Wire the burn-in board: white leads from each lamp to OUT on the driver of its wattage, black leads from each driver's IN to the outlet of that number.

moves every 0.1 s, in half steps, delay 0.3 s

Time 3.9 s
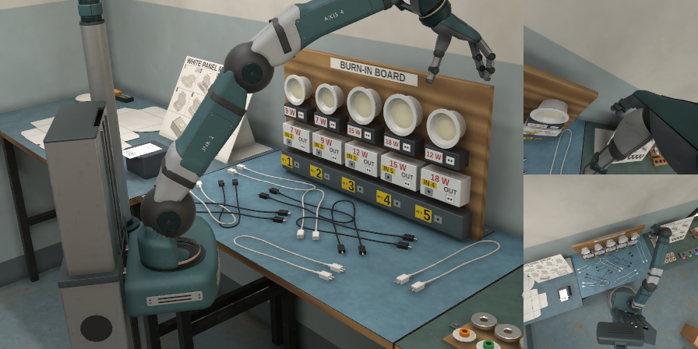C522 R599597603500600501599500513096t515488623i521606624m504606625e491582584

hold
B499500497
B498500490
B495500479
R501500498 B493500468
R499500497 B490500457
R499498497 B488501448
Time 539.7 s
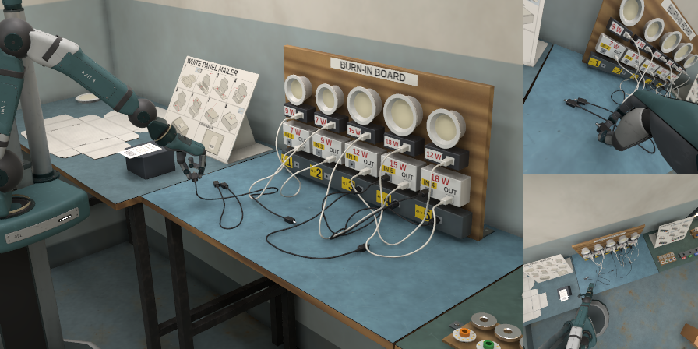C522 R444683699500598517600500502002t517535625i517560626m507545563e350577667

B484500500
hold
hold
hold
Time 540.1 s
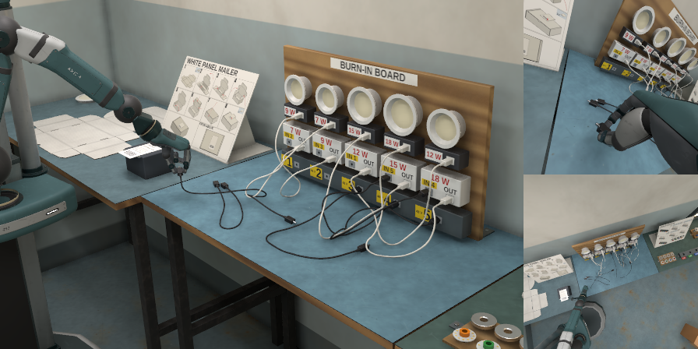C522 R434683709500598517600500502002t517535625i517560626m507545563e338577678

hold
hold
hold
hold
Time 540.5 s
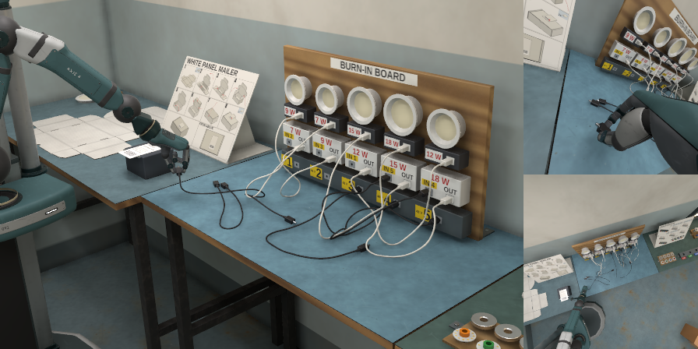C522 R433683710500598517600500502002t517535625i517560626m507545563e337577680

hold
hold
hold
hold
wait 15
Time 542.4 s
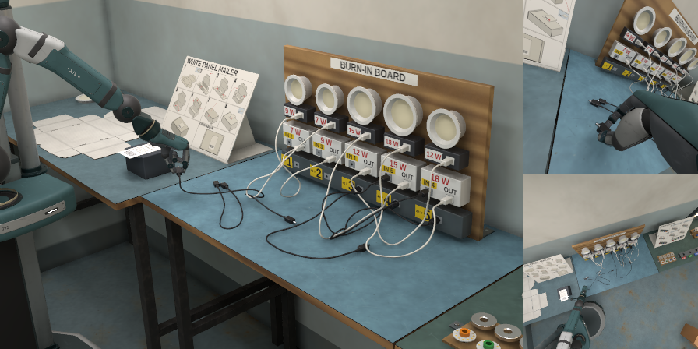C522 R433683710500598517600500502002t517535625i517560626m507545563e337577679

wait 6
R552508515
R605516533500498500500
R637524544
R635520544498496499500
R632518540
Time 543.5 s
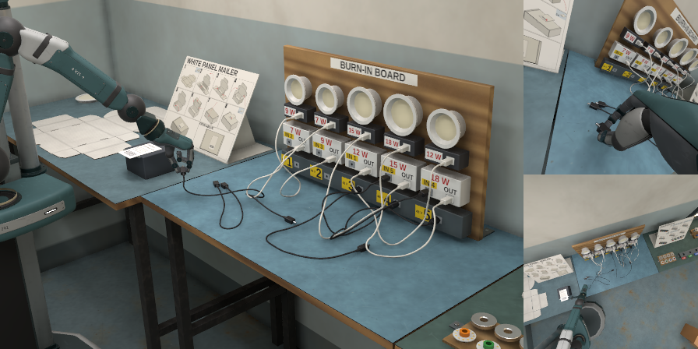C522 R436683711500598517600500502002t517535625i517560626m507545563e340578680

R630522540
R605532533
R575540523501498496500
R538544512
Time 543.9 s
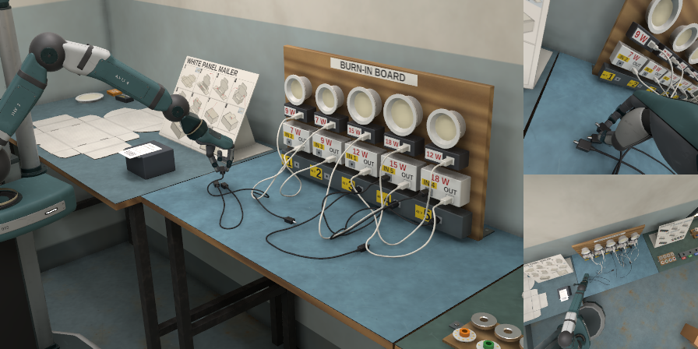C522 R464687719498599516600501504002t518535625i517560626m507545563e363590687

R515542506
R502528501501500498500
hold
hold
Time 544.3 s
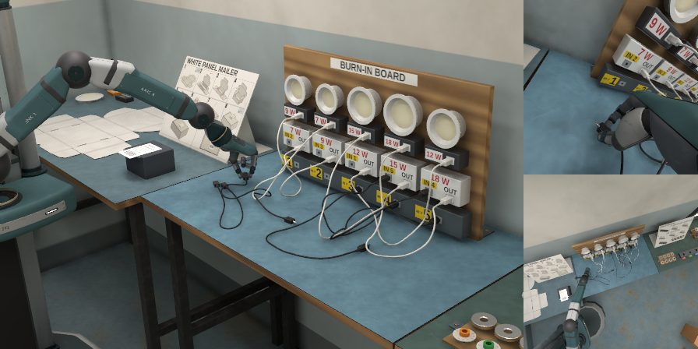C522 R480695725498599516600501505002t518535625i517560626m507545563e376603691

hold
hold
R499502497513516499500t499517494i501482493
R498504495527532497500t499514495i501485494
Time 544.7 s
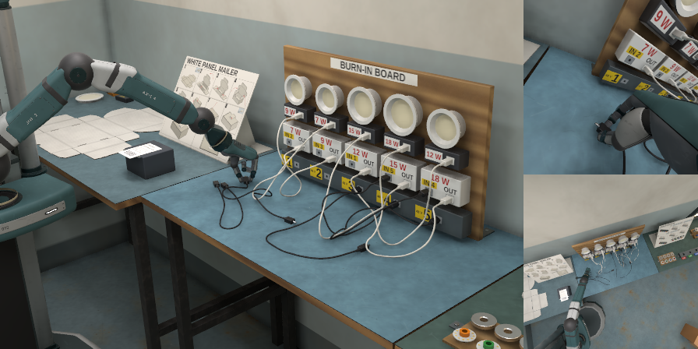C522 R480699725499599516600500505002t518535625i517560626m507545563e378604691

R498506493534538495500t499512496i501487495
R496506492534538495500t500510497i502488496
R496506494536536494500t500509497i501489496
R496506494538536490500i501490497
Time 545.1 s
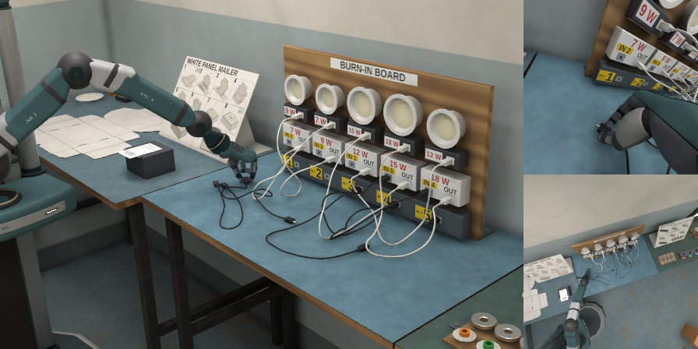C522 R480699725504596528600499491002t517535625i516561626m507545563e377603690

R496506494539532487500t500509497
R496508494538530484500t500508498i501491498
R496508494539528480500
R498508495540526479500
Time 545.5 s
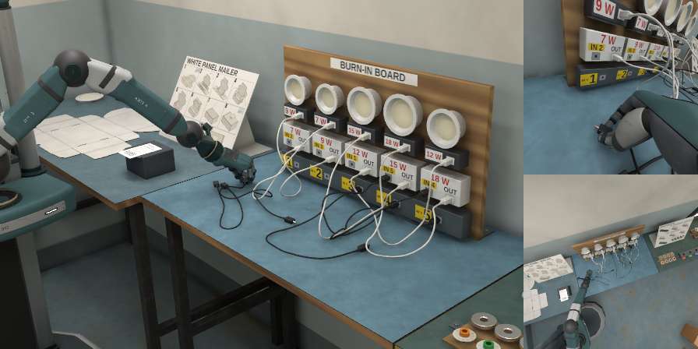C522 R480699724518586548594499466003t516534625i516560625m507545563e376602689

R500510494541522477500
R500510494539520474500i501492497m500500501
R503510492540516472500
R503510492538514472500
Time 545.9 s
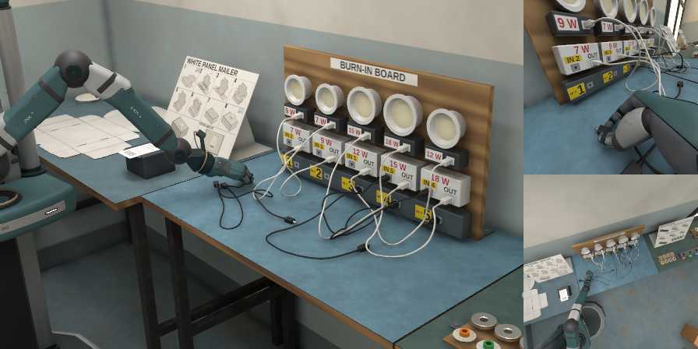C522 R480699724537569563587499450003t516534625i515560626m507545563e376602689

R502508494526508482500
hold
hold
R500500500501500498500t500511497i502491498m499500501
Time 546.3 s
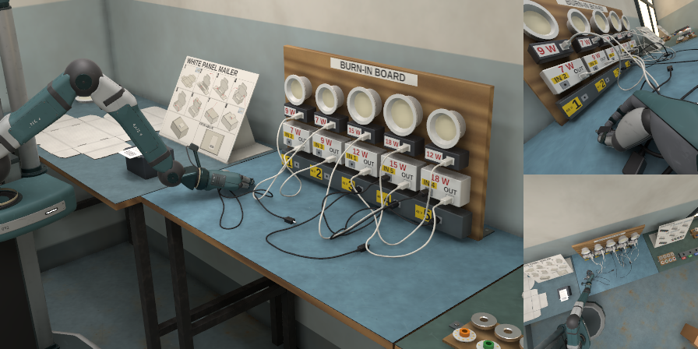C522 R481700723556538573580500439004t516534625i516560625m507545564e381608690

R500496500t500516495i502486496
R494476493i502485495
R487452489500502500500t501517494m500500499
R482438485i503484494
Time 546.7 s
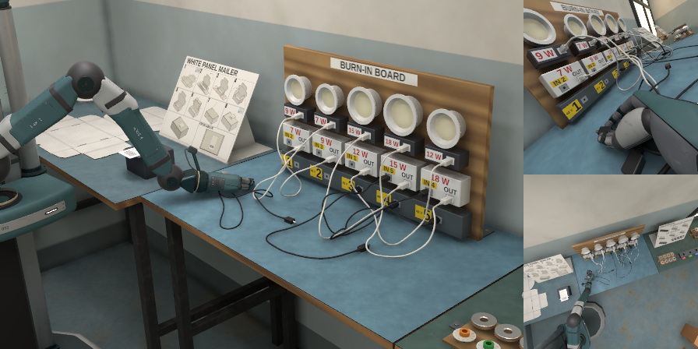C522 R481700723557536574579500439003t516534625i516560626m506545564e382610690

R481442487
R488466493
R494486498
hold
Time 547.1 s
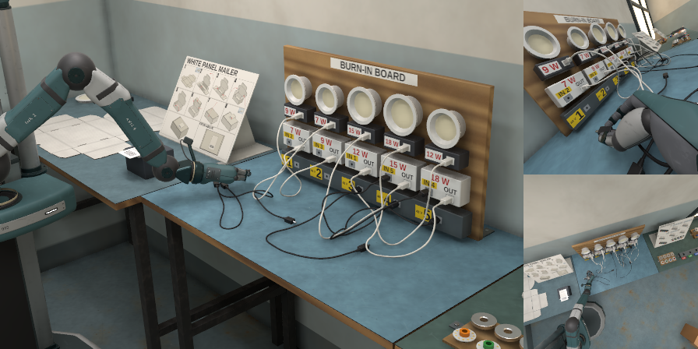C522 R479692721558536573579500438002t515535625i515560626m506545563e378604688

hold
hold
hold
hold
R526502499508504518500
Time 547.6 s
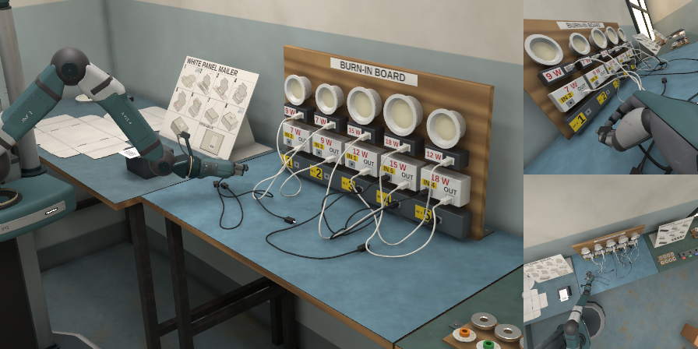C522 R478688720558536573578500438002t515535625i516560626m506545563e375600687

R552504498517510534500
R565504496520514544500
R565504496520516544500t502519493i503481493
R568504495518518543500t502520493
R570504496516518542500
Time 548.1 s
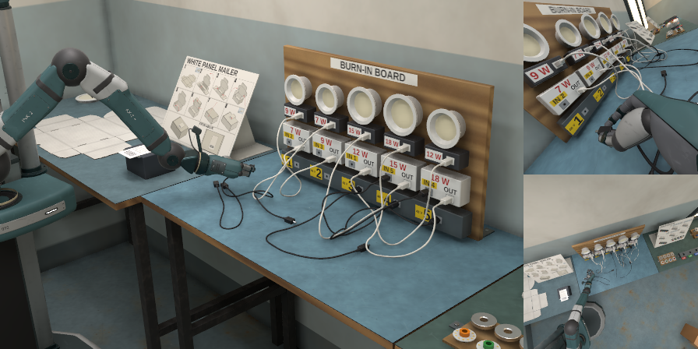C522 R484689720556539573574516435002t515535625i516560626m506545563e375600687

R568504500512516532500
R564504505507510522500
R554506509
R545504512
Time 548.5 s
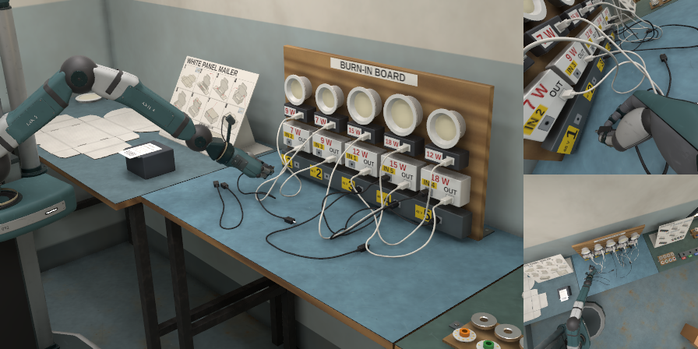C522 R498690720552546572557545431002t515535625i517560626m506545563e380606687

R533502514500500500500
R523500513
R512500509
R503500503501500498500
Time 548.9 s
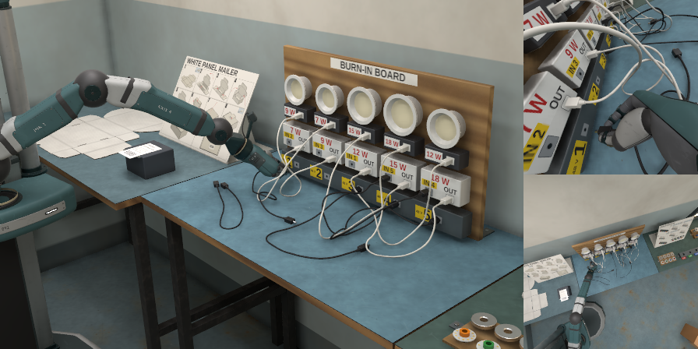C522 R508691723551548572552550430002t515535625i517560626m506545563e386616689

R500498500
hold
hold
hold
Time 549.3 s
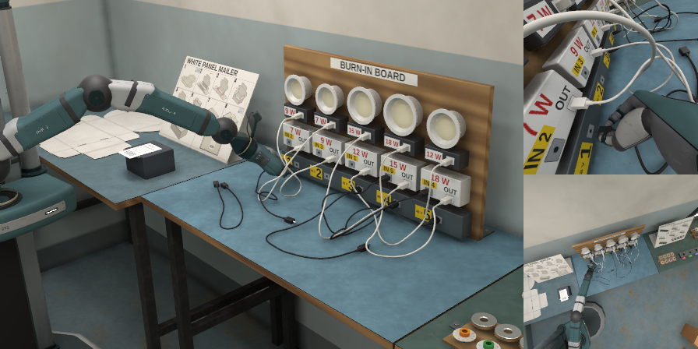C522 R511691725550548572552550430002t515535625i517560626m506545563e388619690

hold
R505498504497498503500
R511496506495496507500
R509498505
R505498504
R503498503
R503498503
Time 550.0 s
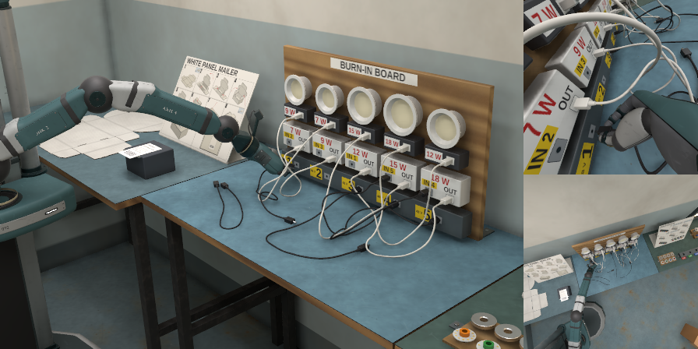C522 R512691725549550572552550430002t515535625i517560626m506545563e389621690

R503500503
R503500503
R503500503
R503500503
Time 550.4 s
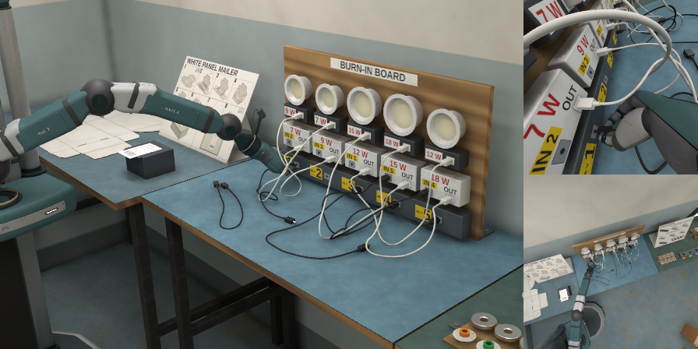C522 R513691726548551572551550430002t515535625i517560626m506545563e389622690

Rt504519493
R501500503
hold
hold
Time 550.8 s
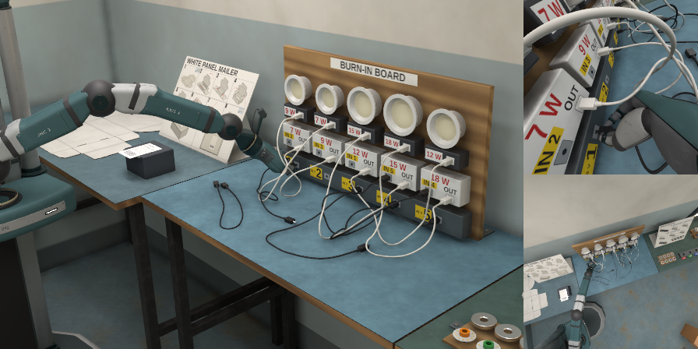C522 R514691726548551572552550430002t515535624i517560626m506545563e390623691

hold
hold
hold
R500500506500498500500t504527489i504473488
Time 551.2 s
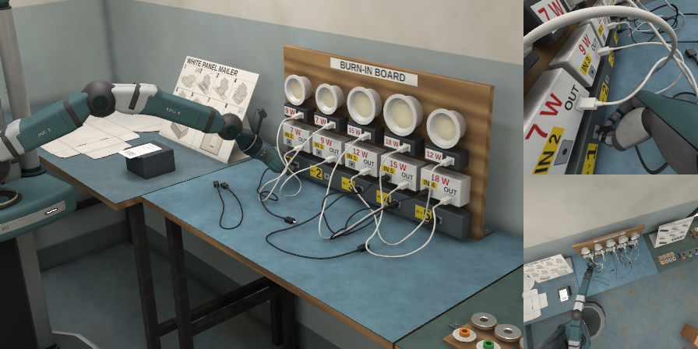C522 R514691727548551572552550430002t516535624i517560626m506545563e390623691

R500500511t505531486i505470485
R502502511i506469485
R504502512i506469485
R507502515500498500500
R512502519
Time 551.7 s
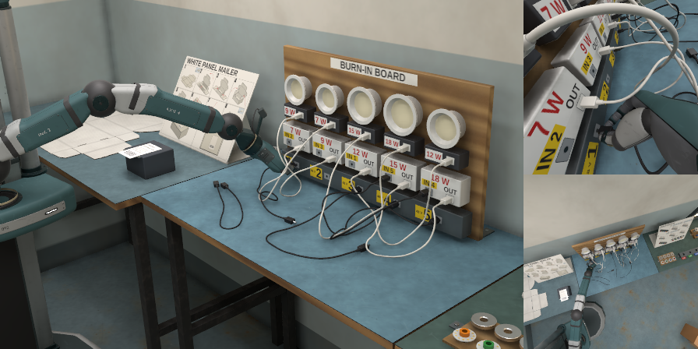C522 R514691727547551572552550431001t516536624i515560626m506545563e390623691

R511500521
R511500521501498498500
R508500520
R508500520t503530486
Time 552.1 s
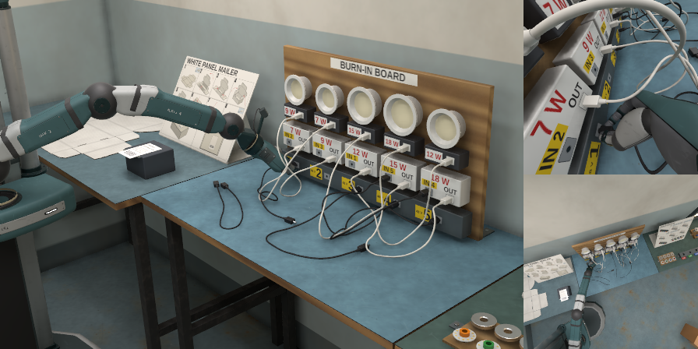C522 R514691728547551572552550431001t516536624i515560626m506545563e391625691

R509500521
R510502519
R510502519
R509502521
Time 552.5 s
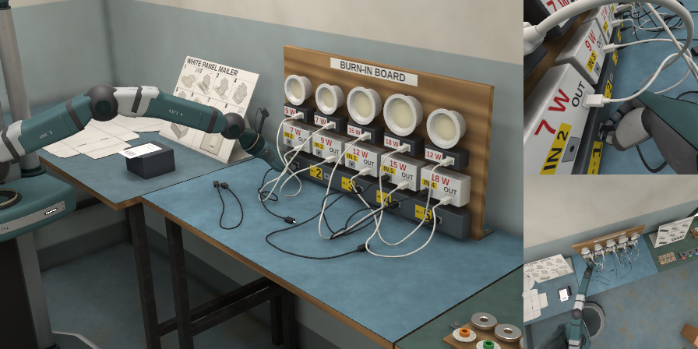C522 R515691729547551572552550431000t515538624i515562626m506545563e391626692

hold
hold
hold
hold
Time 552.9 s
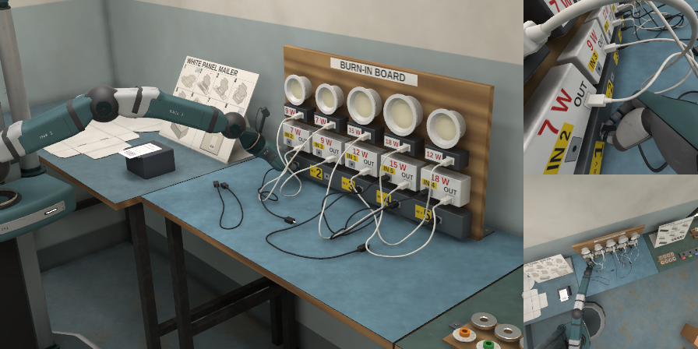C522 R516691730547551572552550431000t513539623i515563626m506545563e391627692

hold
hold
R508504518
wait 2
R506502513t503515495i503482494
R504500508t500501500i500499500
R501500503t500498500i500502500
R497498497500500500500t500496500i500503500
R495494492t501490500i500506499m500500502
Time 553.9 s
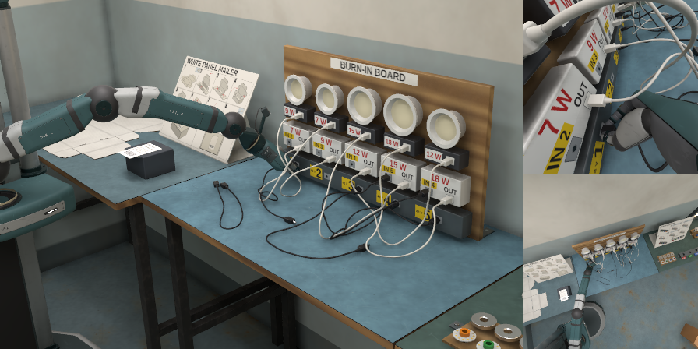C522 R516691730547551572552550431001t513538623i515563626m506545563e391627692

R489488483500502500500t501490501m500499505
R477480475t501492501i500502499m500499504
R461470473500502500500t501496501i500499500m500499507
R437452485500500500500i500498500m500500505
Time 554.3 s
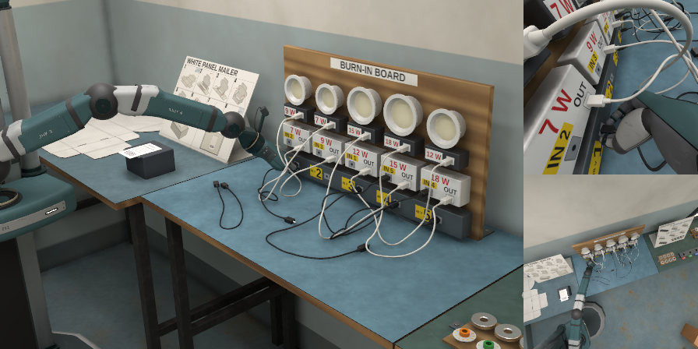C522 R515690729547551572552550431010t513532624i515569626m506544564e391625692

R421430501500498500500i500498500m500500505
R435398508
R460374504497496501500m500500502
R471362504491490501500
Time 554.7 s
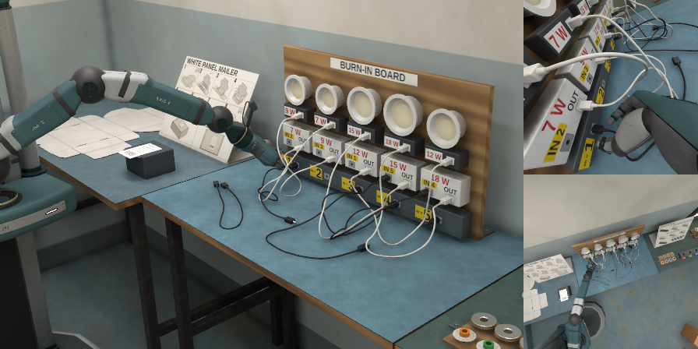C522 R508684724548551572552550430015t514526625i515569626m506543571e385613689

R463368508481480499500
R443416515463458497500
R423472523445438494500
R413516527439428492500
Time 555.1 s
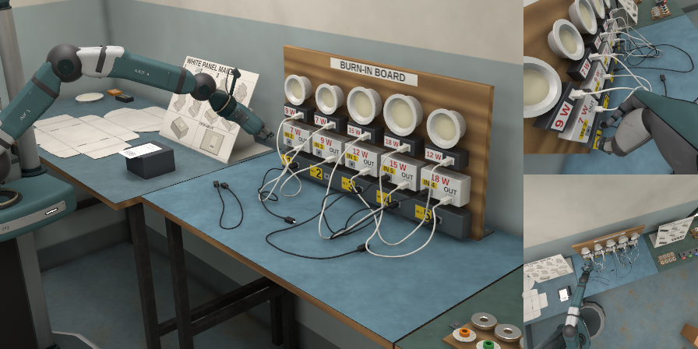C522 R496657725545553572555547431015t515526625i515568626m506543574e372598687

R410534529439426492500
R412552531439424492500
R412564531439422492500
R411576533441420491500
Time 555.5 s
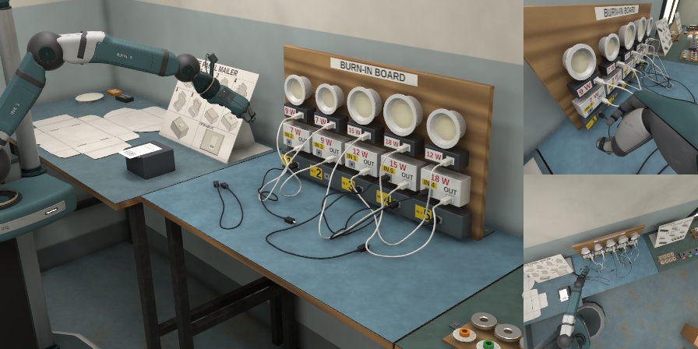C522 R480653728519577561583520449015t515526625i515568626m506543574e362589686

R411586533444420490500
R411598533447420489500
R416596531450424490500
R444562520468450495500
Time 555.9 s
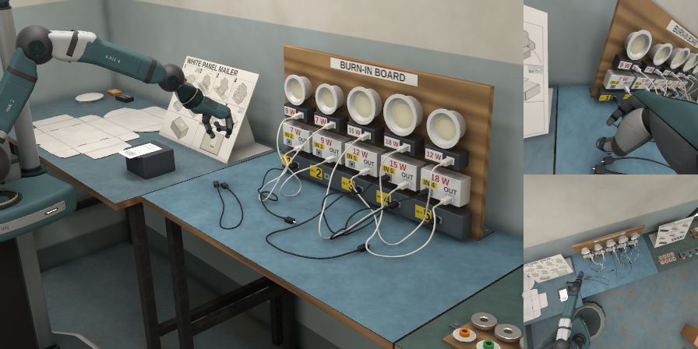C522 R461668732500596528600501497015t515526625i515568626m506543574e355585687

R478524509488480498500
hold
hold
hold
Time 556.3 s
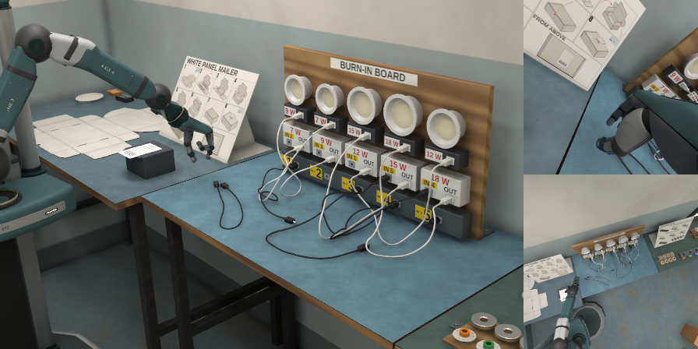C522 R447684735500600500592500540015t515526625i515568626m506543574e353585690

hold
R499500502
hold
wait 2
B504500500
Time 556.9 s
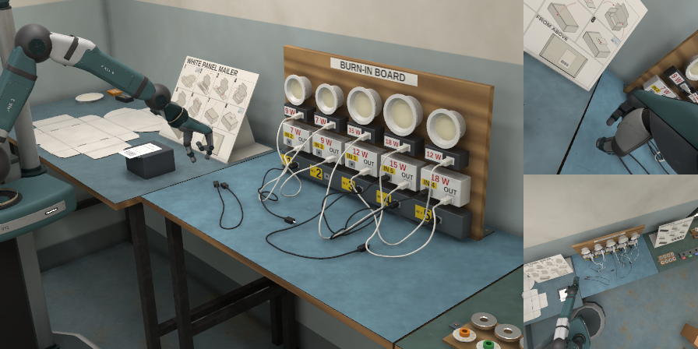C522 R447684736500600500592500540015t515526625i515568626m506543574e353585691

B517500500
B533500500
B545500500
B549500499
